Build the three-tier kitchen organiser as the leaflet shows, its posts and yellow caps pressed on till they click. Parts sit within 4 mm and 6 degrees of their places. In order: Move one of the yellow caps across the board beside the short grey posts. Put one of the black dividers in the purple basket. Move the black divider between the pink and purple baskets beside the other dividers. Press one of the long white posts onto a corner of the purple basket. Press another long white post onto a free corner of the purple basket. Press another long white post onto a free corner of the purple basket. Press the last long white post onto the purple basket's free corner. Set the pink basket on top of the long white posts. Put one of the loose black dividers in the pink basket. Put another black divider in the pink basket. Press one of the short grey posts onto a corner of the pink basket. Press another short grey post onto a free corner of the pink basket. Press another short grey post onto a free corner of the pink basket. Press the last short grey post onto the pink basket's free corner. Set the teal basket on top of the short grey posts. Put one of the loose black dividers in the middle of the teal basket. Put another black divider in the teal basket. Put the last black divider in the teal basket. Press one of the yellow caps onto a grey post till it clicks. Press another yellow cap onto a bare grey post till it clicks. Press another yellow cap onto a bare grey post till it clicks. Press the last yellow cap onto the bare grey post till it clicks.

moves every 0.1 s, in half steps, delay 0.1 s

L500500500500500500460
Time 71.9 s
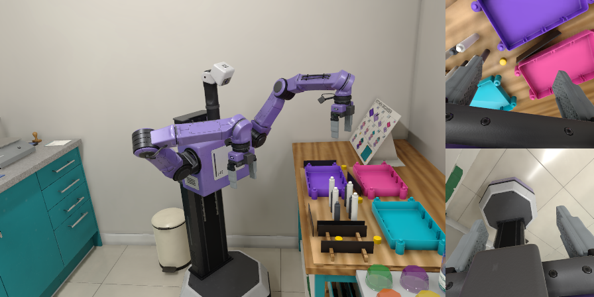C519 R509636538500600499426500433094e425585530 L616612585500600500574500567094e570571654

R490500490 L504510509498496499460
R475500475 L510524524497490496460
R451502453 L518546546494482494482
R430502432 L527562567491474491500
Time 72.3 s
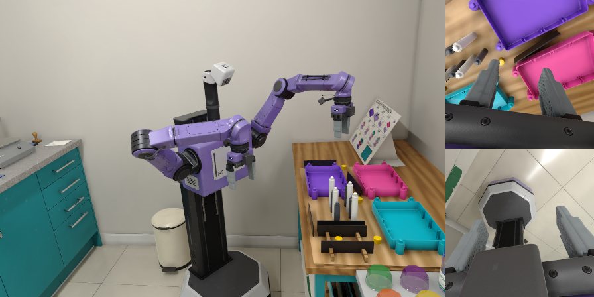C519 R506636535500600500426500433094e422587530 L618615588502600499571500570041e570571658

R413502417e420560488 L535578583490468490500
R405502410e420576484 L537584591491464488500
R406504408e426584485 L537586591492464489500e522524607
R410506410e436576493 L535584587493466487500e562570629
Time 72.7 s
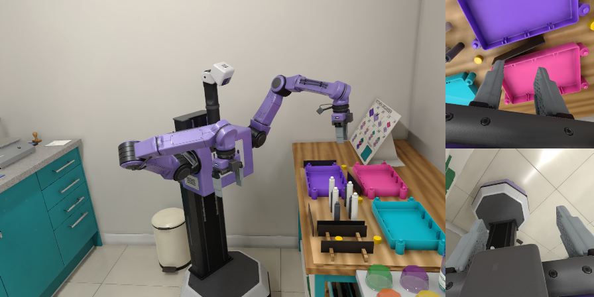C519 R491636521501600500426501433094e409598528 L623628602508599494556500583041e570570673

R411504413e444568499 L535582583493468487500e594620642
R411502413499500502500 L540582585492466485500e599658640
R411506413 L543584589492464485500e585680624
R412516414 L544586592493462483500e563690607
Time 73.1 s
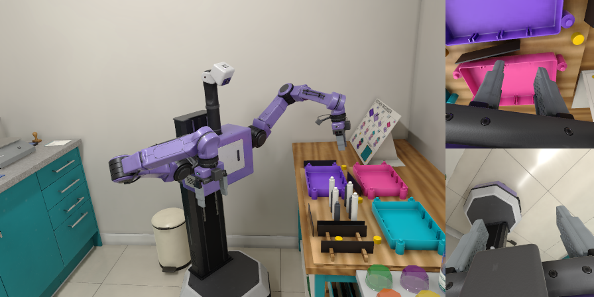C519 R477636507501600500426501433094e400609528 L629642616517598492540500592041e585592696

R425528425 L541588593495462484500e542698586
R450536450 L541588593498462483500e522702569
R475536475 L541588593498464483500
R491526491 L541586593500464484500e482666542
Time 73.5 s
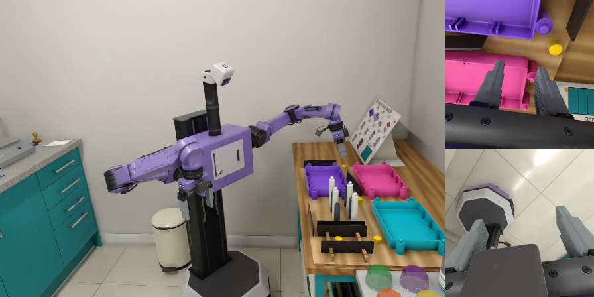C519 R467641497501600500426501433094e395618528 L636656630528596493520501598041e590625709

Re499512497 L535580583500468487500e471620537
R498504499 L522566560502478492500e471572528
L512550536e481532519
L506528515
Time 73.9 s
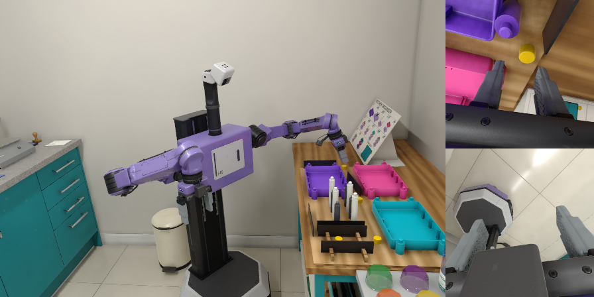C519 R467643497500600500426500433094e395619528 L640667641534594497506501600041e586641714

L502514505503498499500
hold
hold
L500500500500500500500
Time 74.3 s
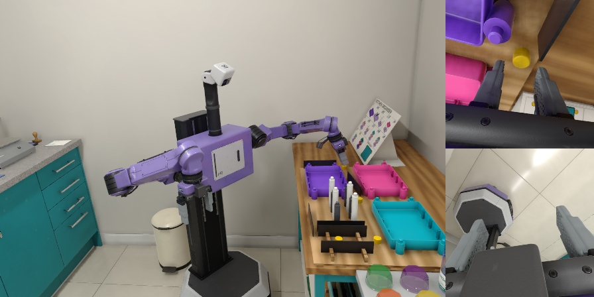C519 R467643497500600500426500433094e395620528 L641669642534594499505500600041e586641714

hold
L500512500
L501528503
L499538502
L499540502
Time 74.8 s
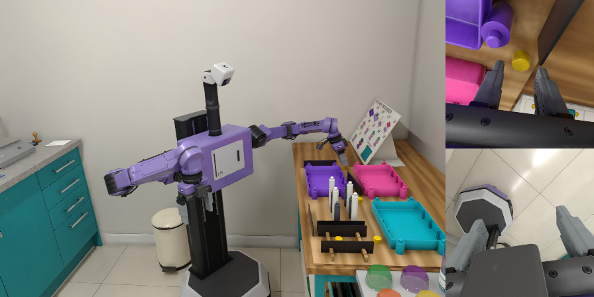C519 R467643497500600500426500433094e395620528 L641672642534594498505500600041e585643715

L500530500
hold
hold
L500500500499500502460
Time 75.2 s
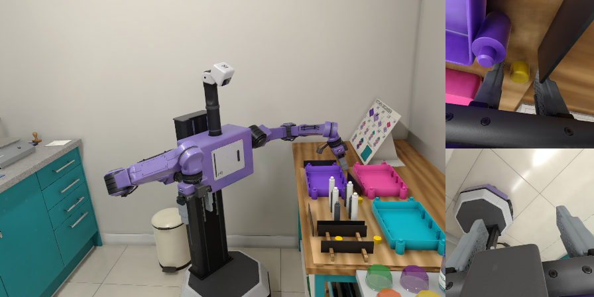C519 R467643497500600500426500433094e395620528 L641676642534594499505500600041e584644715

hold
hold
hold
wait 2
L500476500
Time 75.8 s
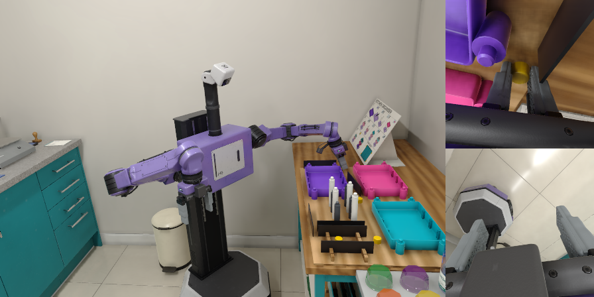C519 R467643497500600500426500433094e395620528 L641676642534594498505500600024e584644715

L500450500
L498410499498504499500
L495388493500506500500
L485376474500512500500
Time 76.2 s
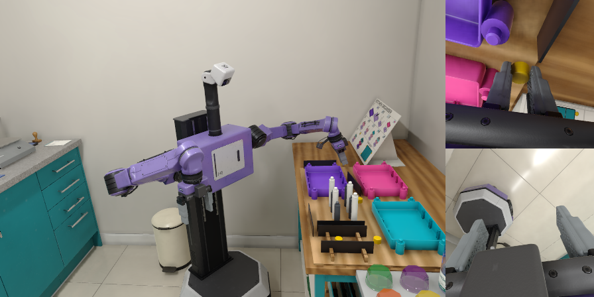C519 R467643497500600500426500433094e395620528 L640665642534594497507501600024e586640714

L472384451501514498500
L456410422501516498500
L443440399500514500500
L435464385500514500500
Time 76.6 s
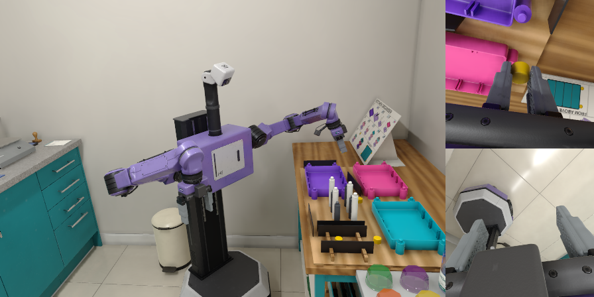C519 R467643497500600500426500433094e395620528 L635648631534594495514500599024e591626708

L431480379499514502500
L431486376499514502500
L431488376499514502500e515414417
L431488376498514499500
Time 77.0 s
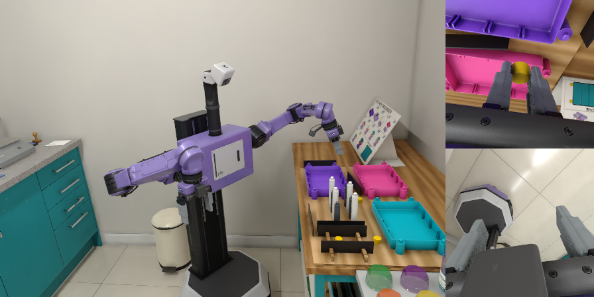C519 R467643497500600499426500433094e395619528 L624645612533594493522499598024e594609697

L429488375498514499500
L429488375497514501500
L431486376497514501500
L431486376497514501500
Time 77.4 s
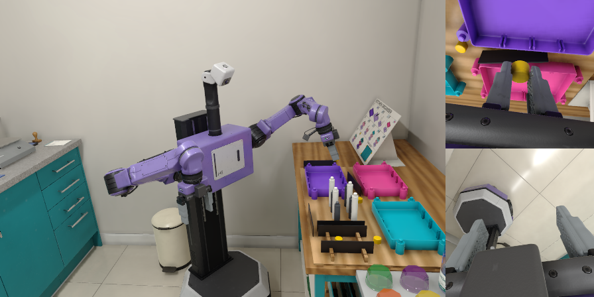C519 R467643497500600500426500433094e395619528 L612643591533594491529499596024e594597680

L432486374498514499500e484452387
L431488376498514499500e481464385
L430488373498514499500e477472383
L431488376497514501500e470480384
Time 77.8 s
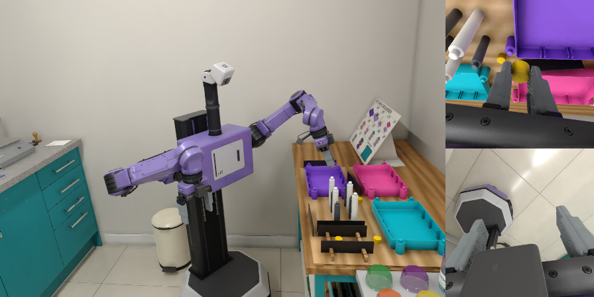C519 R467643497500600500426500433094e395619528 L601640571532594488536499593024e590590661

L431490376497514501500e465486383
L431500376497514501500e462498386
L433516380498516499500e462508389
L442548393498518499500e473524403
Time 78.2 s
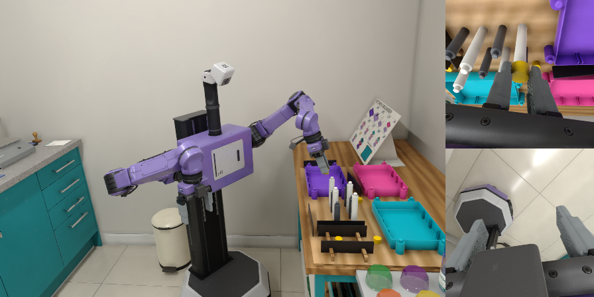C519 R467643497500600500426500433094e395619528 L589640551531594486543499590024e584588642

L455580414498518499500e487536423
L472612446497516501500e506548451
L489628474497514501500e520552472
L499634493497512501500e526554485
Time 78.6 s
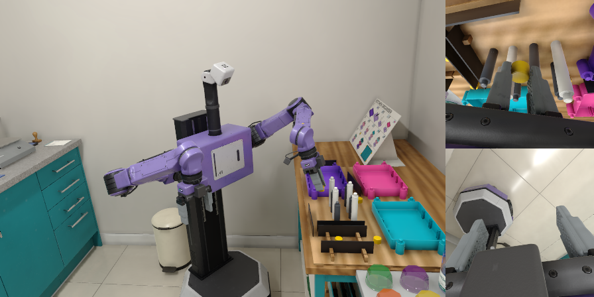C519 R467643497500600500426500433094e395619528 L583655540530594483551500586024e583594632

L503628499e525550488
L502604501e518542487
L500576500500502500500e511532488
L500544500
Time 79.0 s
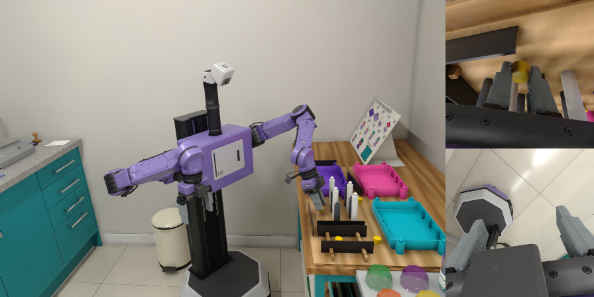C519 R467643497500600500426500433094e395619528 L583673540529594481554500584024e586602630

hold
hold
hold
hold
L499504502500500500514
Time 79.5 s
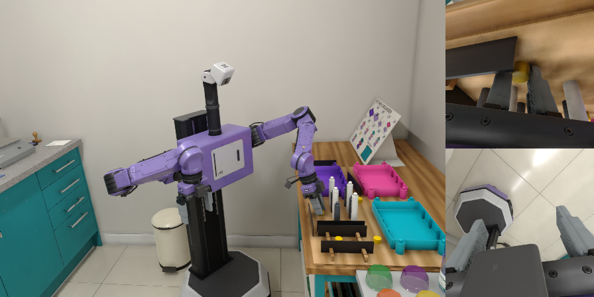C519 R467643497500600500426500433094e395619528 L583675540529594481554500584024e587603629

hold
L502502501
hold
L502484501
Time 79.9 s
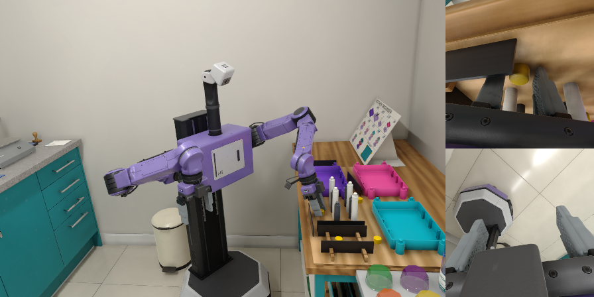C519 R467643497500600500426500433094e395619528 L583676540529594481555500584038e587603629

L500460500
L499428511500498500486
L495400531501496503500e496454537
L491398563503494504500e505450562
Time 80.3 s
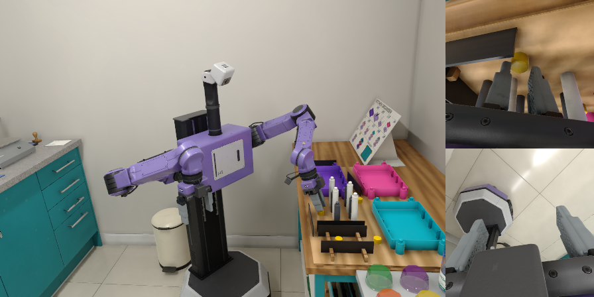C519 R467643497500600500426500433094e395619528 L583669541529594481554500584024e586600630

L487418600505490507500e514454587
L485452628506488510500e521462604
L484480644508486511500e524474615
L485496649508486511500e526486621
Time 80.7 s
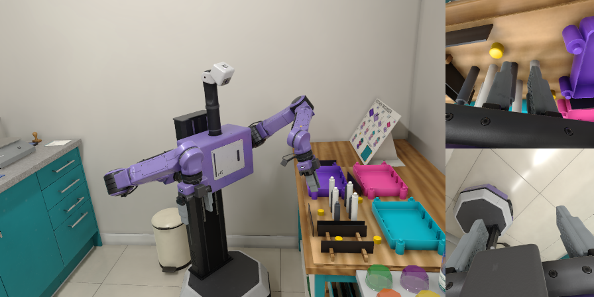C519 R467643497500600500426500433094e395619528 L581656559526595484549501587024e589592648

L488506653509484512500e524500624
L494508654508484514500
L500508655508484514500
L508506652507484513500
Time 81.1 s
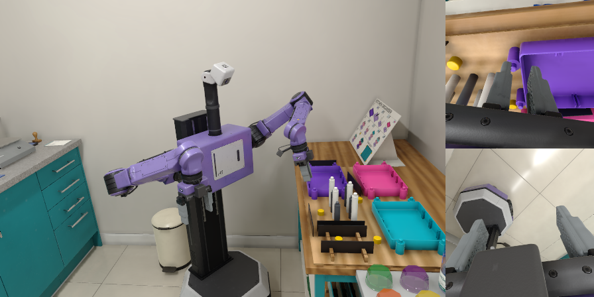C519 R467643497500600500426500433094e395619528 L580657583520597490541501591024e593592669

L514506651507484513500e508558645
L521508650507482513500e503582645
L526508649508484514500e498608642
L537508645508484514500e492640632
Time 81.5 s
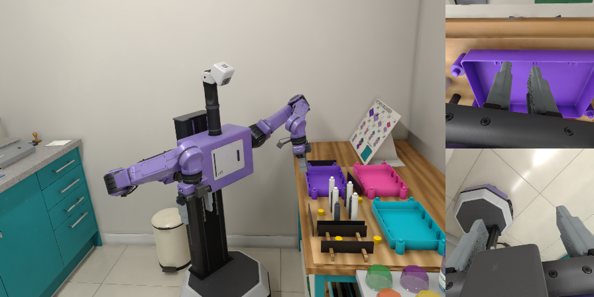C519 R467643497500600500426500433094e395619528 L583658608514599494533501594024e593604693

L547508639507486513500e482662618
L557508638507484513500
L564508635505484512500
L565508633505484512500e441630568
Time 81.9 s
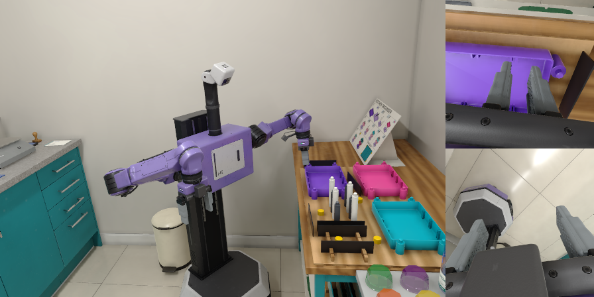C519 R467643497500600500426500433094e395619528 L591659630507600497525501597024e589631711

L563508627505486512500e433594566
L555514609506488510500e436552554
L541522579505490507500e450528541
L523524546e466512525
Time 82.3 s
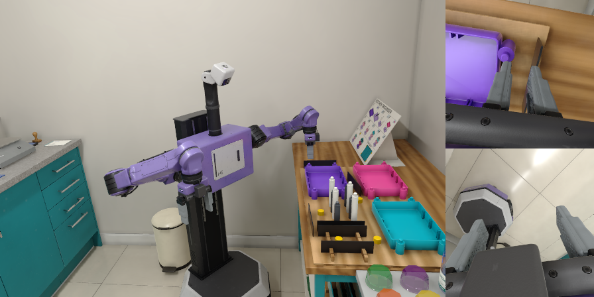C519 R467643497500600500426500433094e395619528 L600660648501600498518502598024e579644721

L511518522
hold
hold
hold
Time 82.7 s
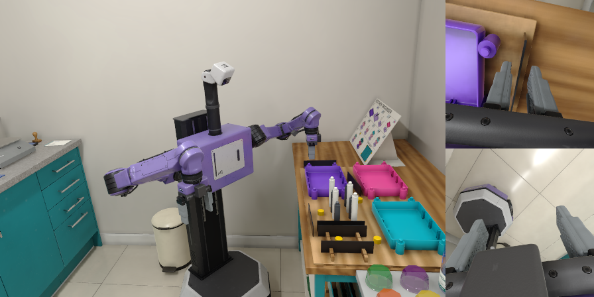C519 R467643497500600500426500433094e395619528 L601663651500600500517500599024e576645722

hold
L502520501
L502538501502498501500e490510506
L502550501e485514510
L500548500e485508510
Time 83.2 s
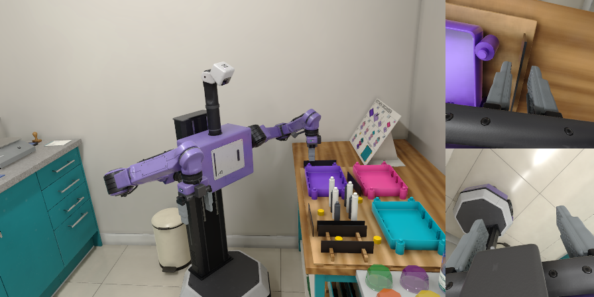C519 R467643497500600500426500433094e395619528 L602667651500600500516500599024e575646723

L500534500e487508507
Le493502505
hold
L500500500500500500476
